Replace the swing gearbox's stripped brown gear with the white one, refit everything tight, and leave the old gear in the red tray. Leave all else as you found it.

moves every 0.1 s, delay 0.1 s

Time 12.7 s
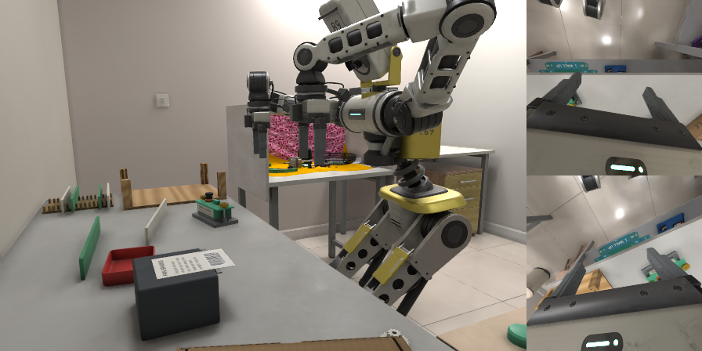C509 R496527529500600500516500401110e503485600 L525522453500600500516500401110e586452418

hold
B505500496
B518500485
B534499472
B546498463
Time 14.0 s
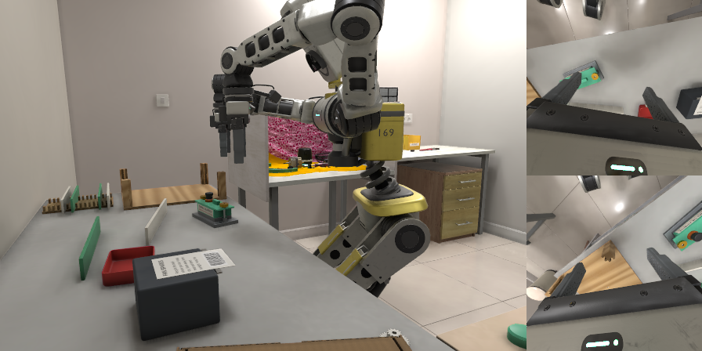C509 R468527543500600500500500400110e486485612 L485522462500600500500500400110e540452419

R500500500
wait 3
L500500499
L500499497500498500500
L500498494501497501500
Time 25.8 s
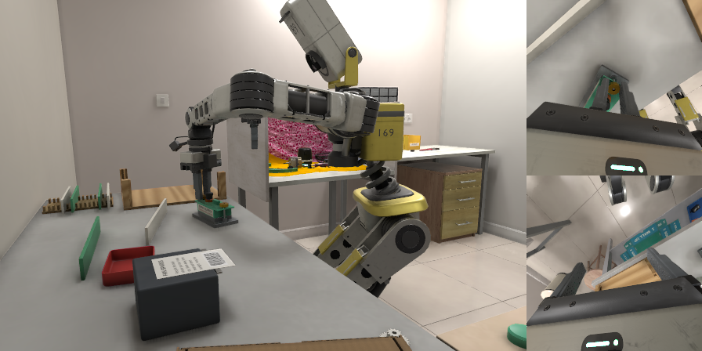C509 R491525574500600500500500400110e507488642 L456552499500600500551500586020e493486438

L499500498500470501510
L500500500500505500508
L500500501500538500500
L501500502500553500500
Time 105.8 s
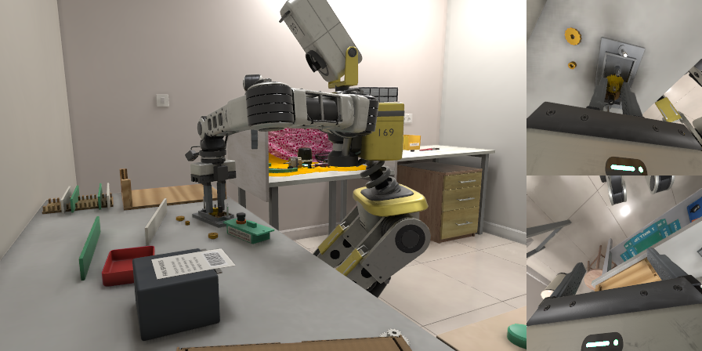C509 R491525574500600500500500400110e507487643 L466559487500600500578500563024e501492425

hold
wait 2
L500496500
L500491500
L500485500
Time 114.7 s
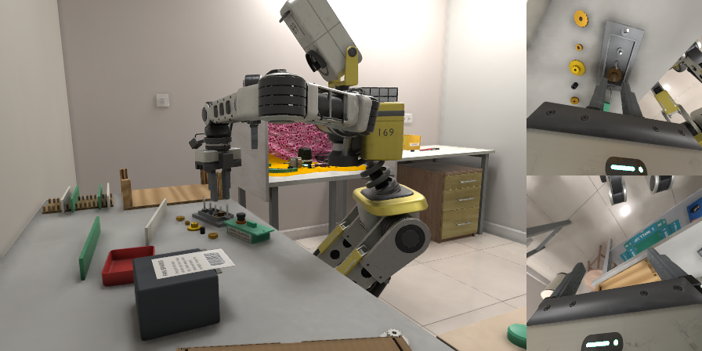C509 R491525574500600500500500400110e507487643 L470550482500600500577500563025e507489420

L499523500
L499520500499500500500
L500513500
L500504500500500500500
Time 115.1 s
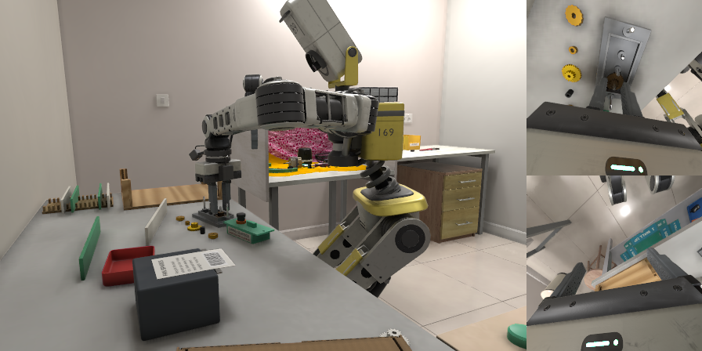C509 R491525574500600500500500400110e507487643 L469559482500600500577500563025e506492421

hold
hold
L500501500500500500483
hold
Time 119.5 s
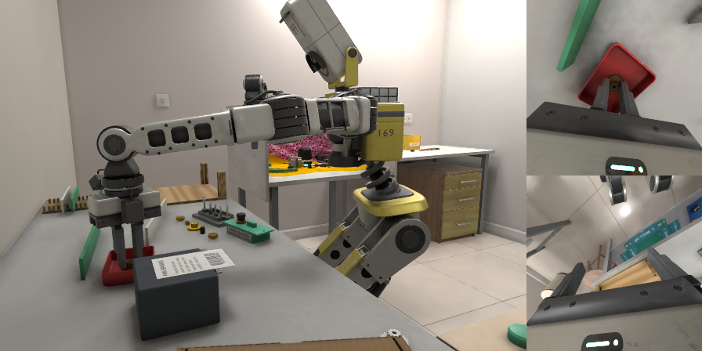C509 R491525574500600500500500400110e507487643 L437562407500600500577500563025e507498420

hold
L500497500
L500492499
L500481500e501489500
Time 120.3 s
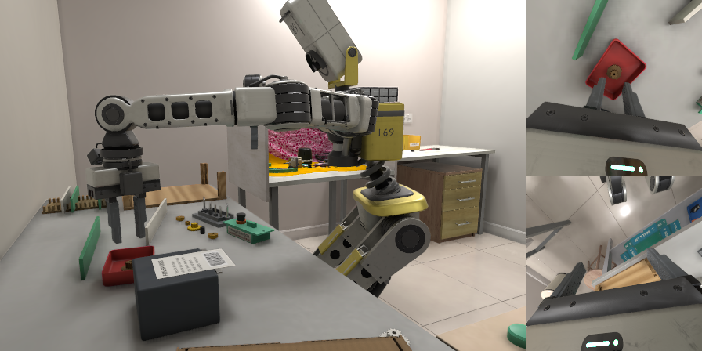C509 R491525574500600500500500400110e507487643 L438547407500600500577500563031e509492419

L534484480
L544496474
L547499473
L547500473
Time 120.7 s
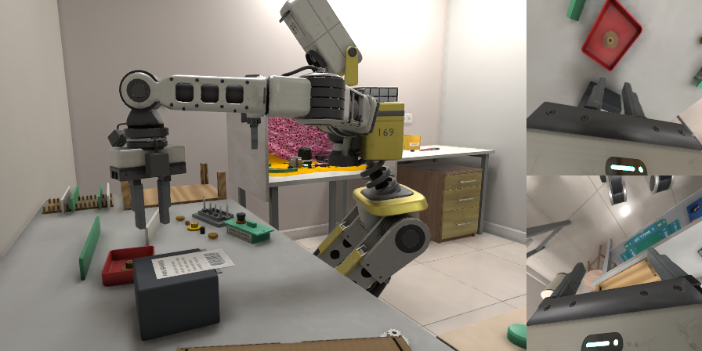C509 R491525574500600500500500400110e507487643 L454541398500600500577500563031e522490410

L546500473
L546500473
L547500473
L546500473
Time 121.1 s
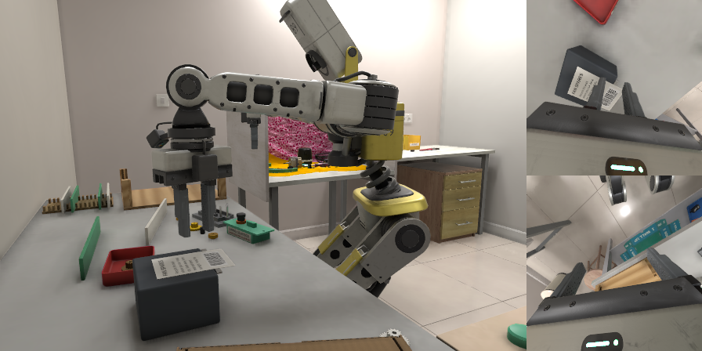C509 R491525574500600500500500400110e507487643 L474540386500600500577500563031e541494403

L546500473
L546500473
L547501473e532513502
L547501473e530514503
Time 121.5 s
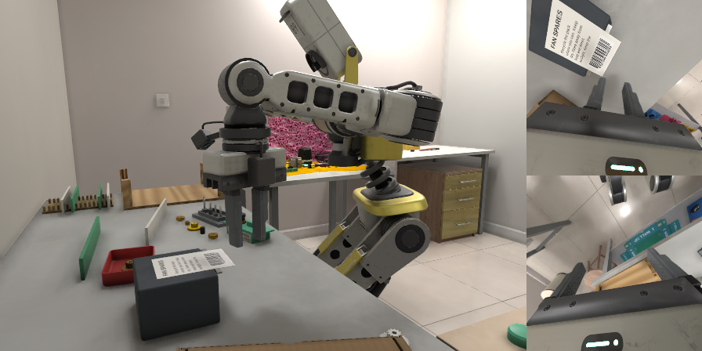C509 R491525574500600500500500400110e507487643 L494540374500600500577500563031e558498402

L546500473e527512504
L546500473e523509504
L547500473e523505505
L547501473e521498504
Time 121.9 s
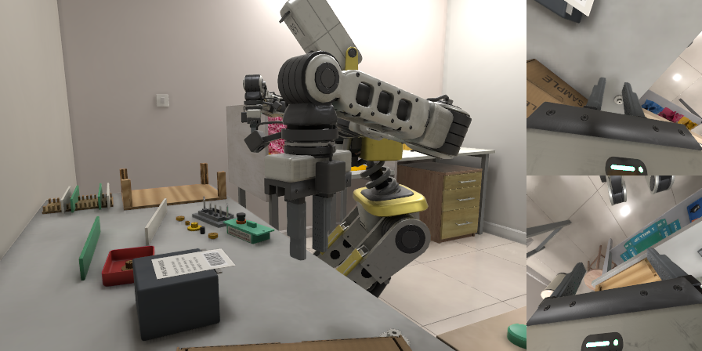C509 R491525574500600500500500400110e507487643 L515541362500600500577500563031e570503403

L546501473e521491505
L540509476e517495505
L530523482
L518531489
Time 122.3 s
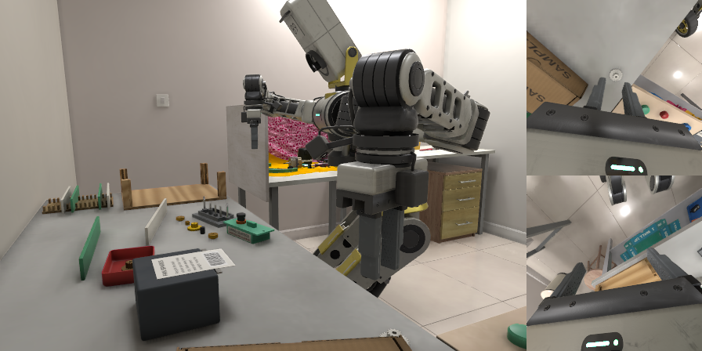C509 R491525574500600500500500400110e507487643 L533544352500600500577500563031e579502405

L508530496
L501521500
L500509500
hold
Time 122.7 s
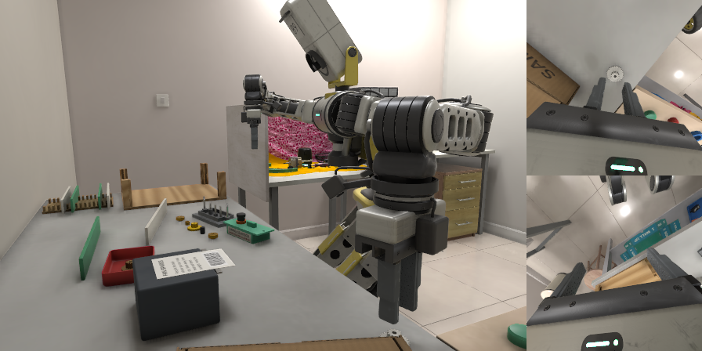C509 R491525574500600500500500400110e507487643 L537555350500600500577500563031e581503406

L500500500
hold
L499504501
L498512503
L498518503
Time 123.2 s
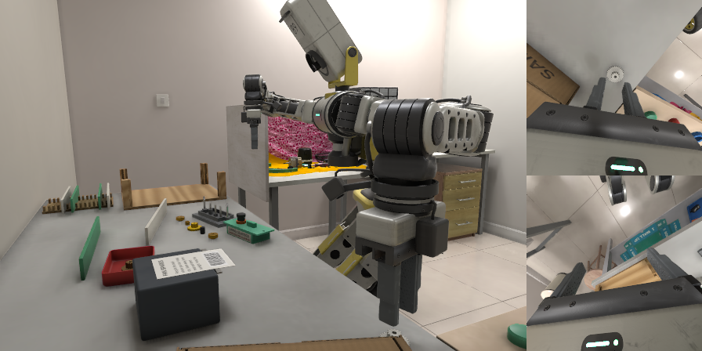C509 R491525574500600500500500400110e507487643 L537555350500600500577500563031e582503406

L500518502e501507501
L500513500
L500506500
hold
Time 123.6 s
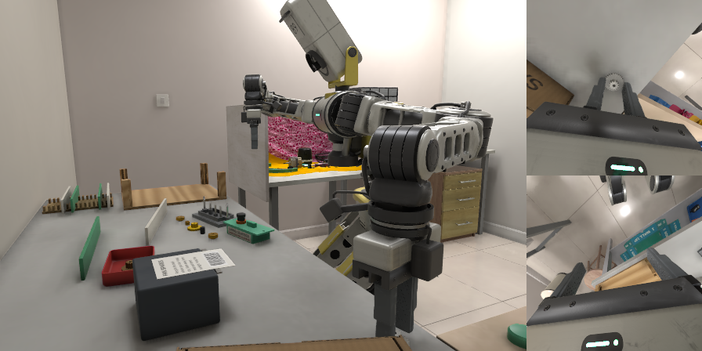C509 R491525574500600500500500400110e507487643 L536562351500600500577500563031e582505407

L500500500
L500500500500500500478
hold
hold
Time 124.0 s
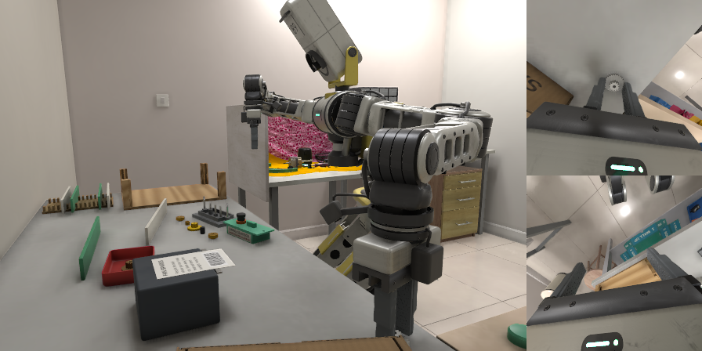C509 R491525574500600500500500400110e507487643 L536563351500600500577500563023e582505407

hold
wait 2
L500497500
L500491500
L500479500
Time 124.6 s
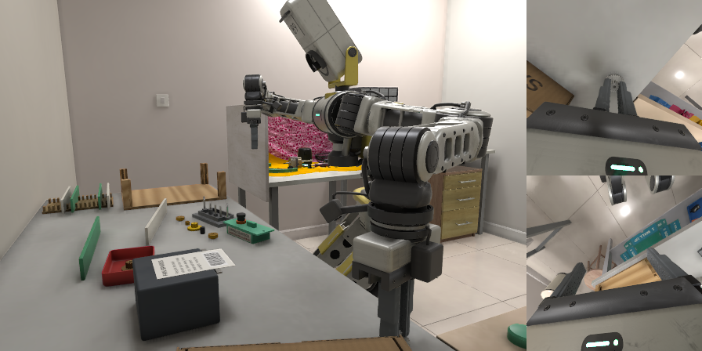C509 R491525574500600500500500400110e507487643 L536562351500600500577500563013e582505407

L499467502
L494464510
L489469521e505499502
L484482533
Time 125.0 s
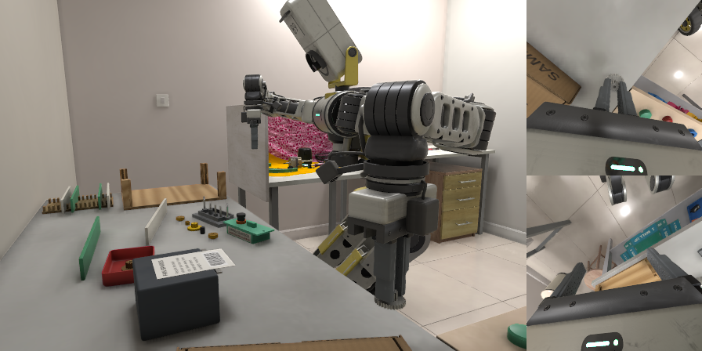C509 R491525574500600500500500400110e507487643 L534548354500600500577500563013e583503407

L479494542e512497505
L477500547
L476501548
L476501547
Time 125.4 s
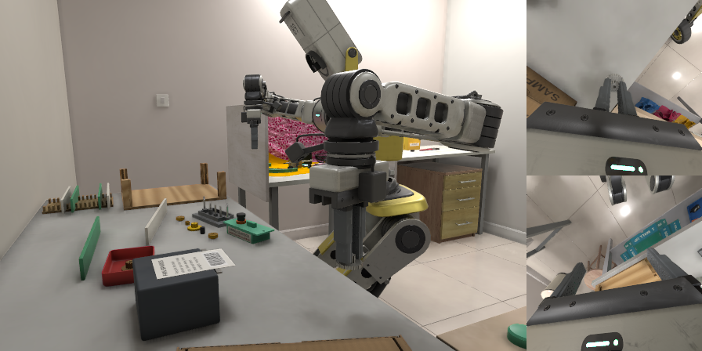C509 R491525574500600500500500400110e507487643 L525545372500600499577500563013e587502408

L476501547e495502498
L476501547e493502497
L476500546e488500495
L476500547e485498494
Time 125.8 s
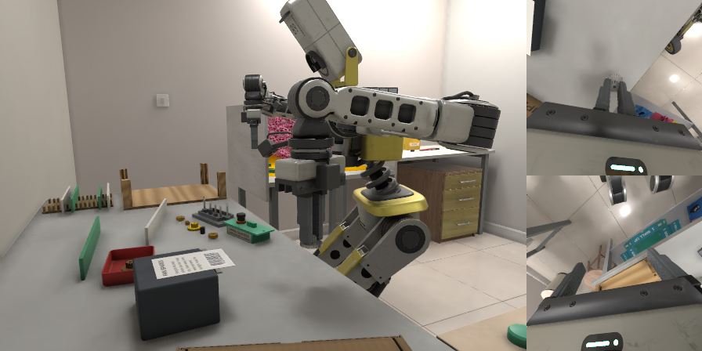C509 R491525574500600500500500400110e507487643 L515545392500600499577500563013e585502408

L477500547e481497493
L476500546e478495492
L477501546e474496492
L476500546e468497493
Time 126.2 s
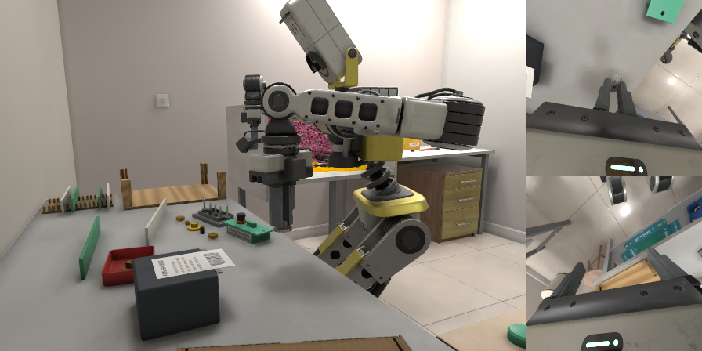C509 R491525574500600500500500400110e507488643 L505545413500600499577500563013e577501405

L476500547
L476500547
L477500546
L477500546
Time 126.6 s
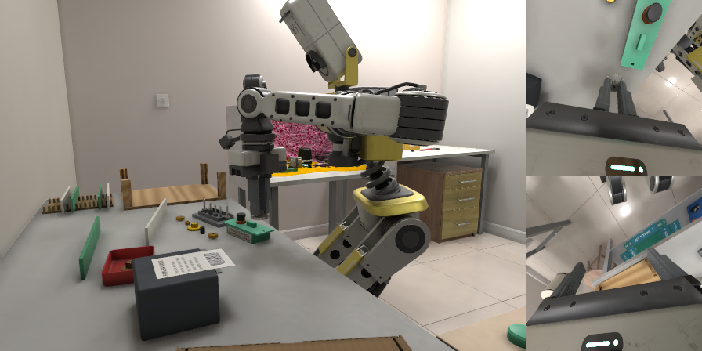C509 R491525574500600500500500400110e507487643 L494545433501600499577500563013e561498402

L477500546
L477500546
L476500547
L476500547e449491517
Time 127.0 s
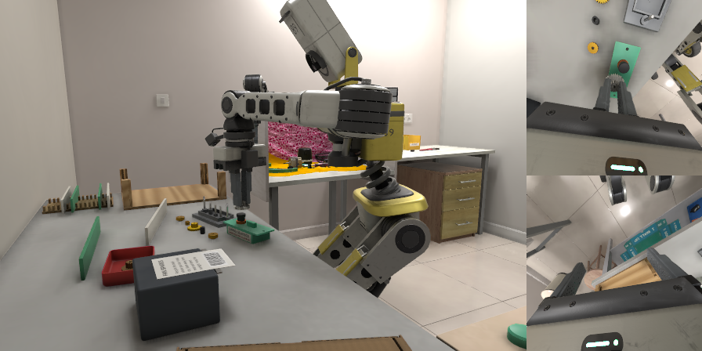C509 R491525574500600500500500400110e507487643 L484545453500600500577500563013e539495403

L477499546
L477499545
L478501543
L482503535
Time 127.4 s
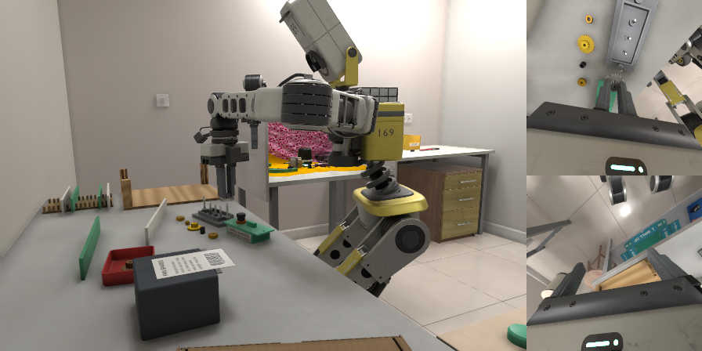C509 R491525574500600500500500400110e507487643 L474545473501600500577500563013e517492413

L488504524
L494503512
hold
hold
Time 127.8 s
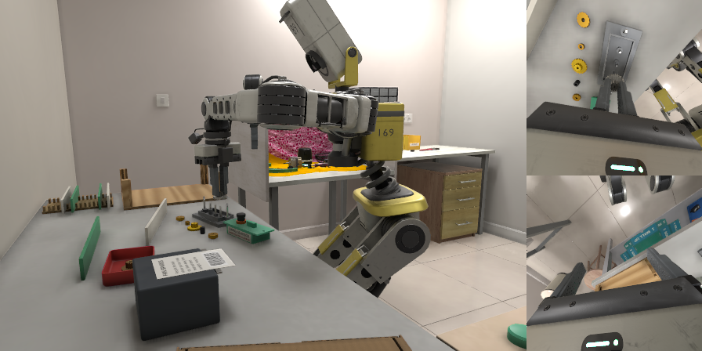C509 R491525574500600500500500400110e507487643 L470547482500600500577500563013e507492420

hold
hold
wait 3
L500509500
L499517500500500501500
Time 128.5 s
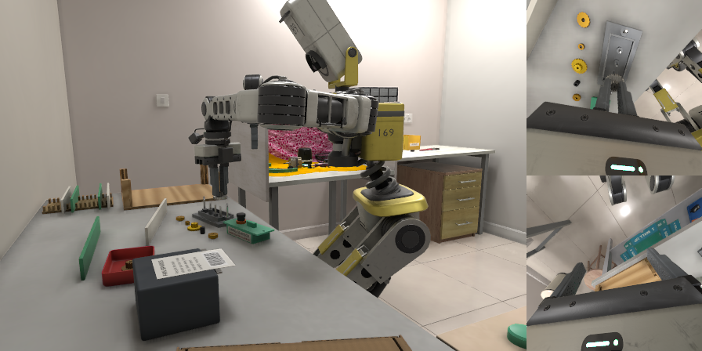C509 R491525574500600500500500400110e507487643 L470547482500600500577500563013e507492420

L500517500
L500511500
L500506500
hold
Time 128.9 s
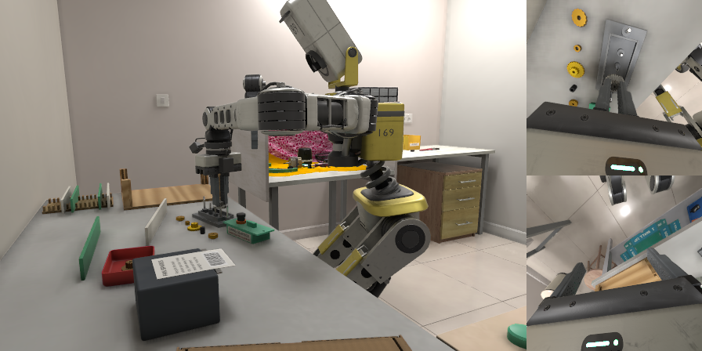C509 R491525574500600500500500400110e507487643 L470553482499600500577501563013e507495420

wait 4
L499499501
hold
hold
L499508501
L499515501
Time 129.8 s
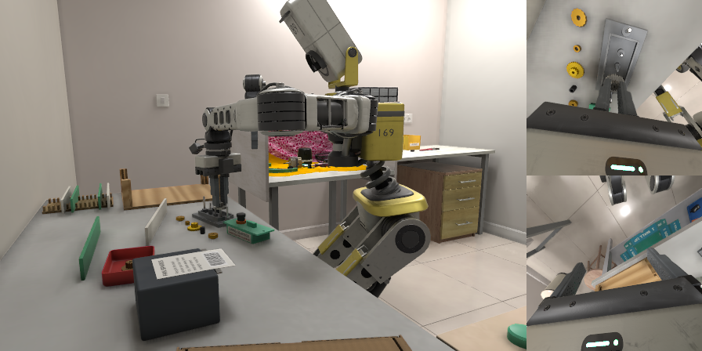C509 R491525574500600500500500400110e507487643 L469554482500600500577501563013e506495420

L500516500e500503500
L500513500
L500507500
hold
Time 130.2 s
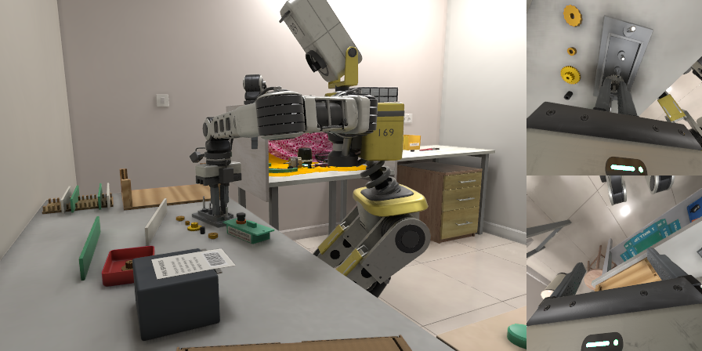C509 R491525574500600500500500400110e507487643 L469560482499600500577501563013e506496421

hold
L500501500500500500511
hold
hold
hold
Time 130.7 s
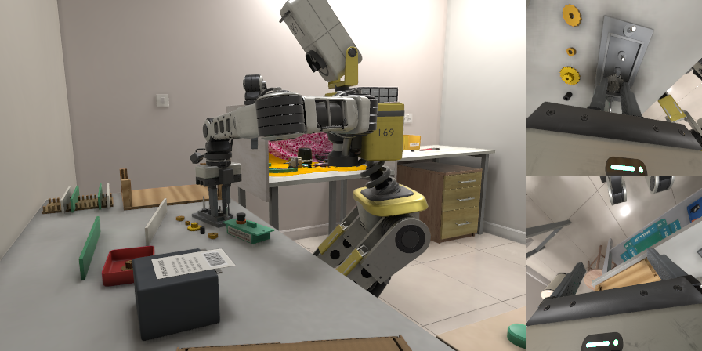C509 R491525574500600500500500400110e507487643 L469560482499600500577501563023e506497421

L500498500
L500493500
L499483497500500500505
L496470492
L492470480
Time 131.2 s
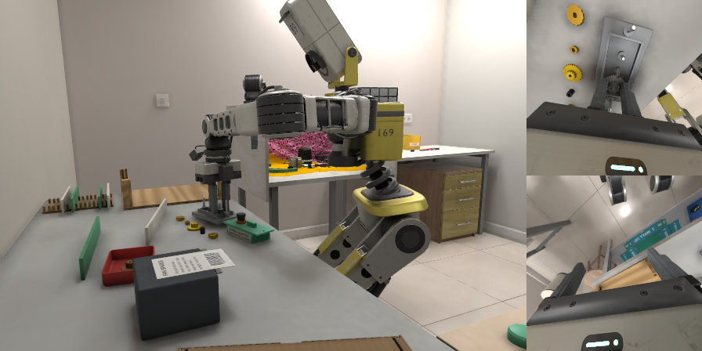C509 R491525574500600500500500400110e507487643 L469556481500600499577500563024e506496420

L488481466
L485494457
L485501457
L488507467
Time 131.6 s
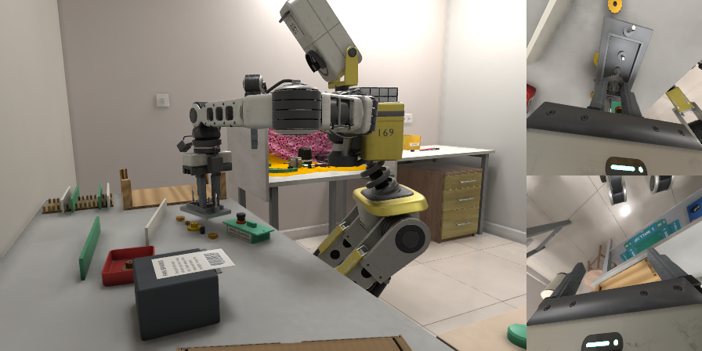C509 R491525574500600500500500400110e507487643 L464551466500600500577500563024e513494415

L493513481
L498512493
L500505499
hold
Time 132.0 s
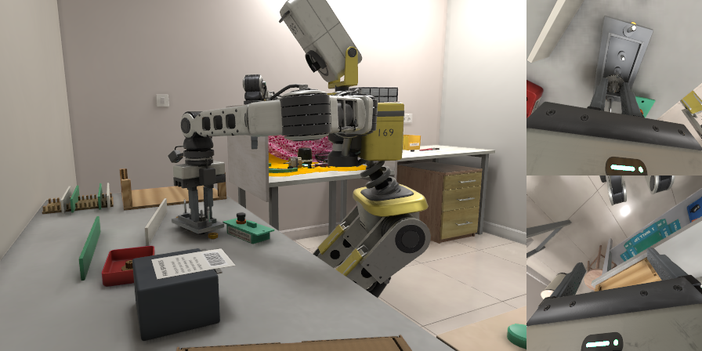C509 R491525574500600500500500400110e507487643 L461556459500600500577501563024e517496413

hold
L505499491
L510499482500500499500
L512499477
